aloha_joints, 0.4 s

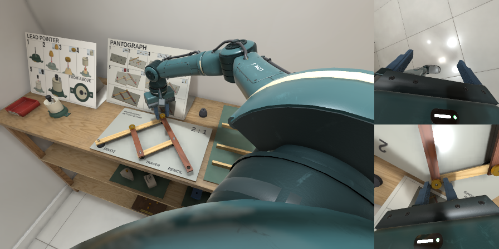R joints 76 49 -99 62 91 -68 -146, 535 -409 897, 0 0 -100, 36 93 0, 33. L joints 28 6 -119 30 66 -59 138, 200 254 547, -31 47 -82, 92 -6 -39, 110. Torso joints 498. Base. Head -48 46. Camera 83 -60 1426, 46 -52 -72, -75 -66 0
[0.496, 0.106, -2.075, 0.532, 1.151, -1.026, 2.410, 1.00, 1.322, 0.861, -1.727, 1.076, 1.591, -1.195, -2.548, 0.30, 0.498, 0.000, 0.000, 0.000, -0.846, 0.810]

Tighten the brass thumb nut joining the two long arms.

[0.496, 0.107, -2.075, 0.532, 1.151, -1.027, 2.410, 1.00, 1.316, 0.861, -1.714, 1.076, 1.583, -1.199, -2.789, 0.30, 0.498, 0.000, 0.000, 0.000, -0.846, 0.810]
